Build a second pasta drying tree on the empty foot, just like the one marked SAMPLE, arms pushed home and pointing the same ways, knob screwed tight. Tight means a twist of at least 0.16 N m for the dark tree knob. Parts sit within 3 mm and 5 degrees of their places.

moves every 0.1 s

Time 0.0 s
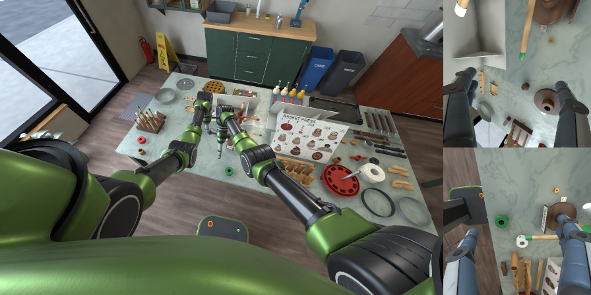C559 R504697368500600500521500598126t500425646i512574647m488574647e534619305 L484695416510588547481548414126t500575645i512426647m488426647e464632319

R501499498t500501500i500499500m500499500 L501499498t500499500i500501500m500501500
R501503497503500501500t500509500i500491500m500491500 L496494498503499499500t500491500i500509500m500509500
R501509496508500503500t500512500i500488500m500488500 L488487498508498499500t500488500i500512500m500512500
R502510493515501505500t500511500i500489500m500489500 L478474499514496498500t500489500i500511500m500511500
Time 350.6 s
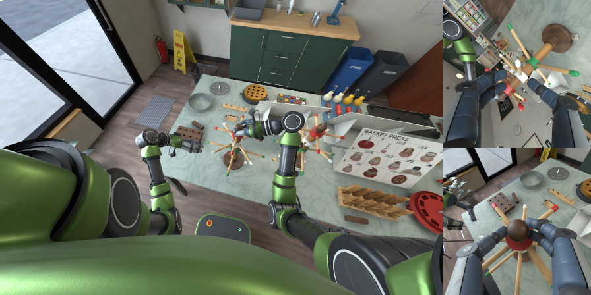C559 R524637357452565558579504561028t500477645i512522646m488523646e560652265 L475661346593535491484563576034t500526645i512475647m488475647e450657259

hold
hold
R498500497500516500500t500519493i500484494m500482494
R496500497500533500500
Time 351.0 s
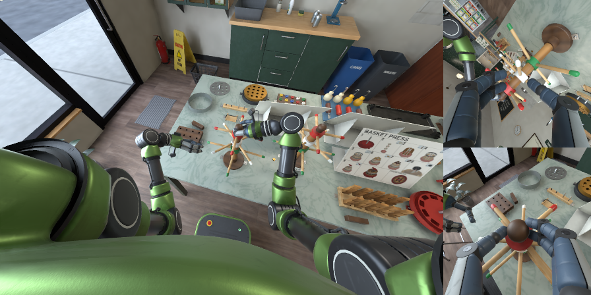C559 R523637357457566562584504555028t500477645i512522646m488523646e560652264 L475661346593535491484563576034t500526645i512475647m488475647e450657259

R494500496500548500500t500521492i500483494
R494500495500555500500t500523491i500481493m500479492
R495500497501557500500t500526489i500479492m500477491
R495500499501558500500t500527488i500478491m500476490
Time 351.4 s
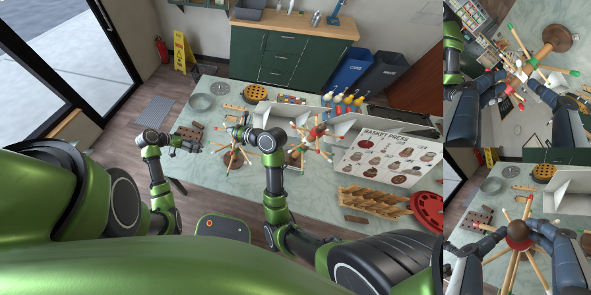C559 R523637357501566575600503496028t500477645i512522646m488522646e555656251 L475661346593535491484563576034t500526645i512475647m488475647e450657260

R496500501502557500500m500476491
R495500502502557501500
R495500502502557501500
R495500502501558500500
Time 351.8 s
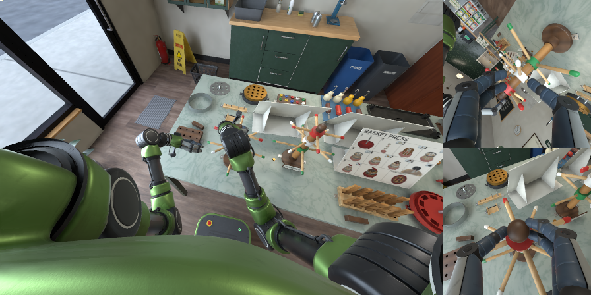C559 R523637358547566559576503436027t500478644i512522646m488522646e547654254 L475661346593535491484563576034t500526645i512475647m488475647e450657259

R496500502501557500500
R497499503501556500500
R498499503501546500500
R499499501501529500500
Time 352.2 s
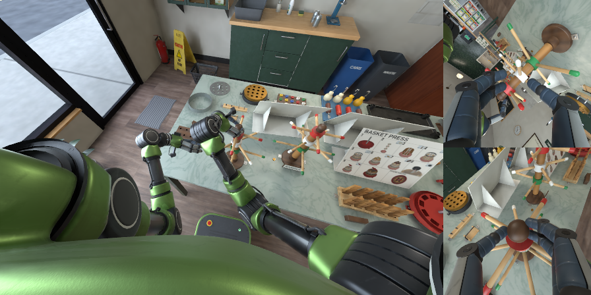C559 R522637358572566522527503404027t500478644i512521646m488523646e533647268 L475661346593535491484563576034t500526645i512475647m488475647e450657259

hold
R501499498501504500500
hold
hold
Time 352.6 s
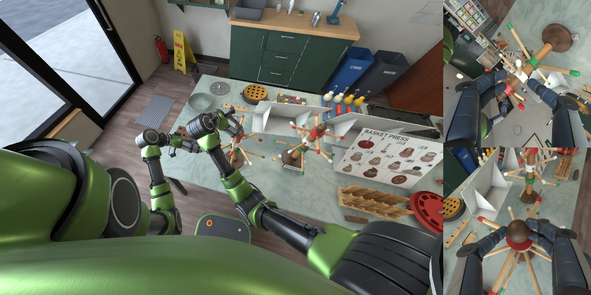C559 R522637358573566518520503402027t500477644i512521646m488522646e530645271 L475661346593535491484563576034t500526645i512475647m488475647e450657259

hold
Rt500522492i500482494m500480493
R501499499t500509497i500493498m500492498
Rt500499500i500501500m500501500
Rt500498500i500502500m500502500
Rt500497500i500503500m500503500
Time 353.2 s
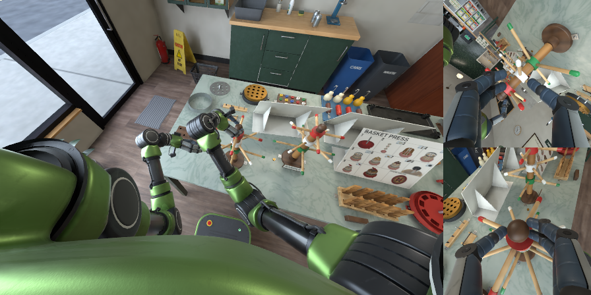C559 R522637358573566518521504402033t500475645i512524646m488525647e530645271 L475661346593535491484563576034t500526645i512475647m488475647e450657259

Rt500497500i500503500m500503500
hold
hold
R501500498500498500500i500501500m500501500
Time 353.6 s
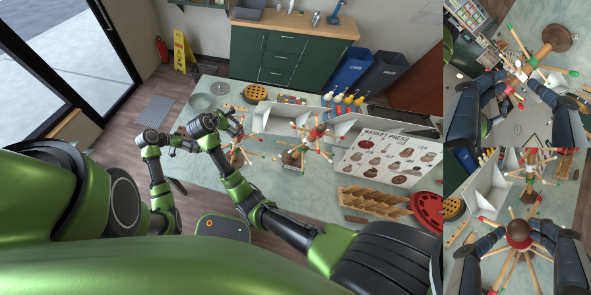C559 R522637358573566518521504402037t500472645i512526646m488527647e530645271 L475661346593535491484563576034t500526645i512475647m488475647e450657259

R501501496499486499500t500499500i500502500m500501500
R501501494497471499500t500498500m500501500
R503501493497457499500i500502500m500501500
R504500493498450499500t500499501
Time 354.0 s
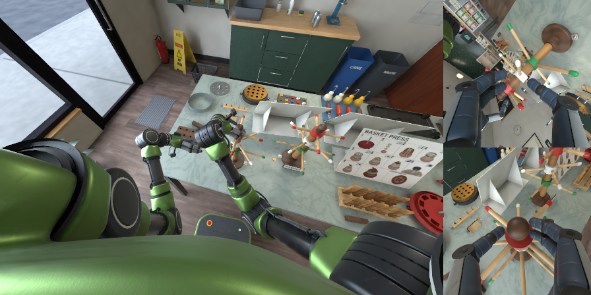C559 R522638357564566539552500415041t500471645i512528646m488528647e536649264 L475661346593535491484563576034t500526645i512475647m488475647e450657259

R506500493500446500500t500499501
R506499494500444500500
R506499495501442500500
R506499497501442501500
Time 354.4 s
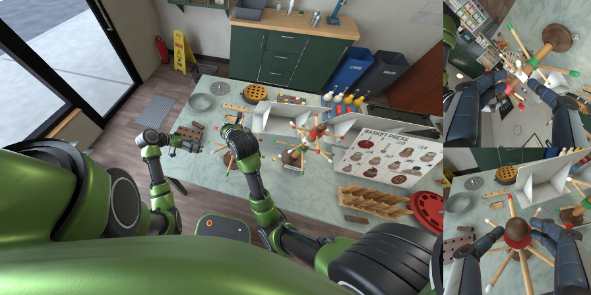C559 R523638356528566570593499464042t500470646i512529646m488529647e550655251 L475661346593535491484563576034t500526645i512475647m488475647e450657259

R506499498501442501500
R506498499500443501500
R506498499500444501500
R506498500500448501500
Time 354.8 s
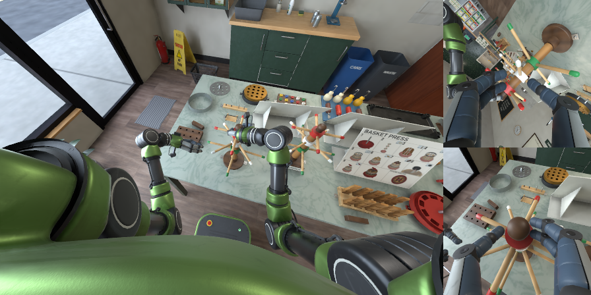C559 R523638356479565573596500528042t500470646i512529646m488529647e556655252 L475661346593535491484563576034t500526645i512475647m488475647e450657259

R506498501500455501500
R504499501500471500500
R503499500500485500500
hold
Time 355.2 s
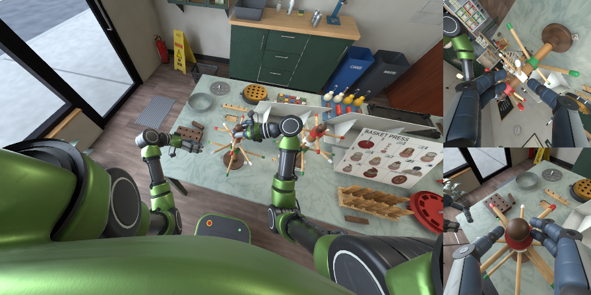C559 R524638356456565562582500558042t500470646i512529646m488529647e559653261 L475661346593535491483563576034t500526645i512475647m488475647e450657259

hold
hold
hold
hold
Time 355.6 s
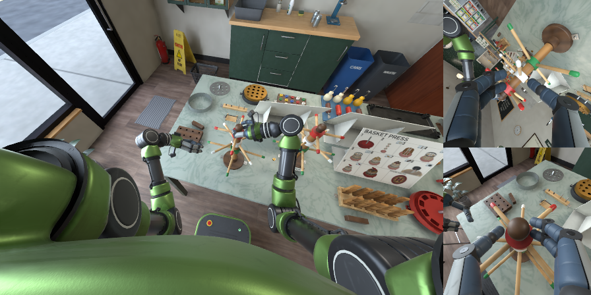C559 R524638356456565562581500558042t500470646i512529646m488529647e559653262 L475661346593535491484563576034t500526645i512475647m488475647e450657259

hold
R500500500
R500500499
R500500499
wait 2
Rt500506500i500496500m500495500
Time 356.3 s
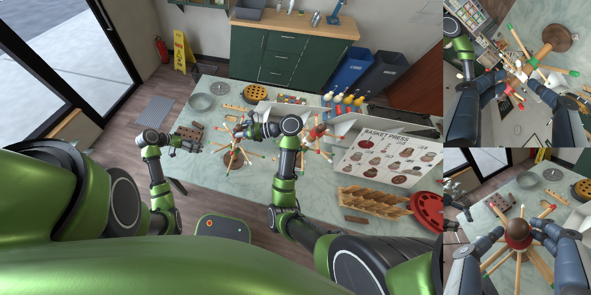C559 R524638356456565562581500558042t500470646i512529646m488529647e559653262 L475661346593535491484563576034t500526645i512475647m488475647e450657259

hold
Rt500506500i500496500m500495500
Ri500496500m500496500
Rt500506498i500496499m500496499
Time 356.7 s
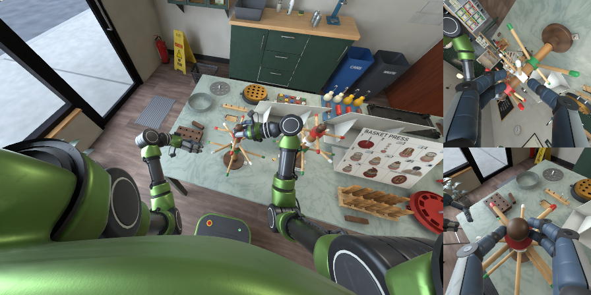C559 R524638356456565562581500558032t500475646i512525646m488524647e559653262 L475661346593535491484563576034t500526645i512475647m488475647e450657259

Rt500516494i500489497m500488496
R500499499500504500500t500525489i500482494m500482493
R498499498500517500500t500521491i500484495m500484494
R496499497499532500500t500520492i500483495m500483495
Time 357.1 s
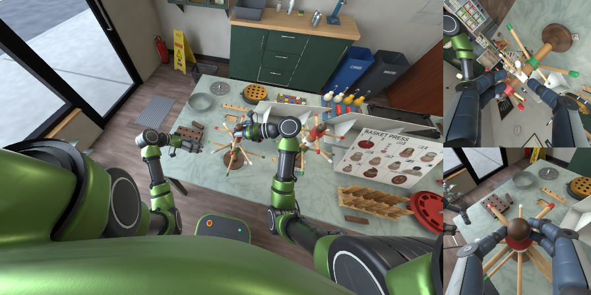C559 R524638356462565566587500550028t500478644i512524646m488523646e559653261 L475661346593535491484563576034t500526645i512475647m488475647e450657259

R495499496499545500500
R495499496500551500500t500520492i500482494m500483494
R495499498501555500500
R495500499501556500500
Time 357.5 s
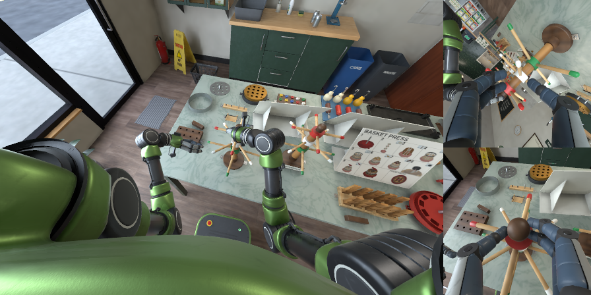C559 R523638357506566575600499493028t500478644i512524646m488522646e555656250 L475661346593535491484563576034t500526645i512475647m488475647e450657259

R495499501501557501500
R495499502502558501500
R495499502502558501500
R495499502502557500500
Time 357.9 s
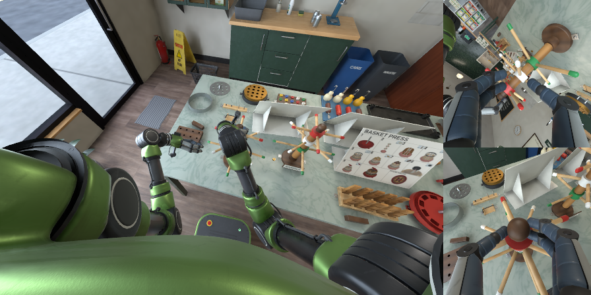C559 R523638357551566555574499433028t500478644i512524646m488522646e546654255 L475661346593535491484563576034t500526645i512475647m488475647e450657259

R495499503501554500500
R496499503501550500500
R498498502501537500500
R500498500501521500500
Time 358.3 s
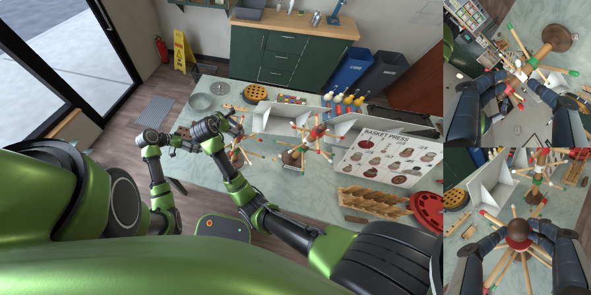C559 R522638357572566522530499405028t500478644i512524646m488522646e533647268 L475661346593535491484563576034t500526645i512475647m488475647e450657259

hold
hold
hold
hold
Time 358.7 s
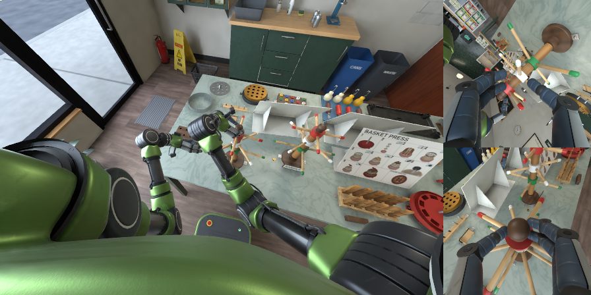C559 R522638357573566520527499404028t500478644i512524646m488522646e531646270 L475661346593535491484563576034t500526645i512475647m488475647e450657259

hold
R500498499
R500497498
R500497498
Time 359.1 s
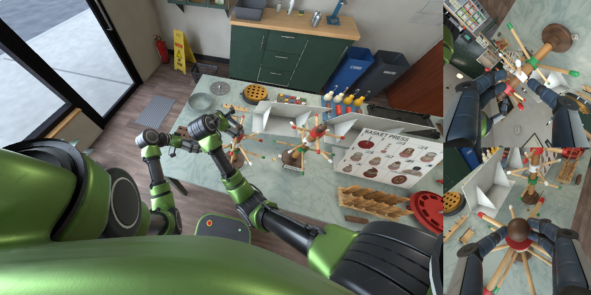C559 R522638357573566520527499404028t500478644i512524646m488522646e531646270 L475661346593535491484563576034t500526645i512475647m488475647e450657259

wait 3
Rt500513496i500489497m500489497
Rt500502500i500498500m500498500
Rt500499500i500501500m500501500
Rt500498500i500502500m500502500
Rt500497500i500503500m500503500
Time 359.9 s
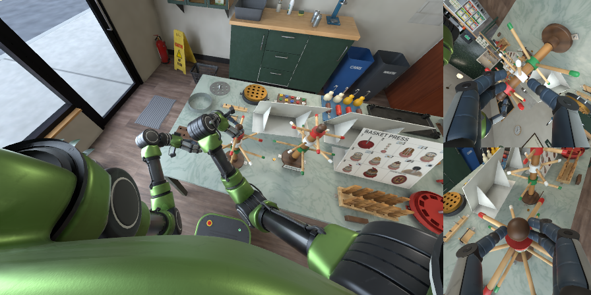C559 R522638357573565520527500404032t500476645i512526646m488524646e531646270 L475661346593535491484563576034t500526645i512475647m488475647e450657259

Ri500503500m500503500
hold
Rt500498500i500501500
Rt500497500m500502500
hold
R501499498501495500500t500498500
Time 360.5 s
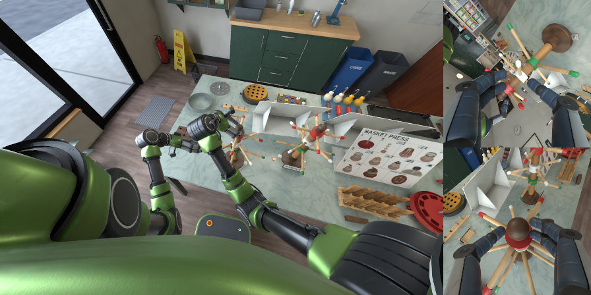C559 R522638357573565520527500404040t500471645i512529646m488528646e531646270 L475661346593535491484563576034t500526645i512475647m488475647e450657259

R502499497501483500500
R502500495500469500500
R504500494500457500500
R505500493500450500500
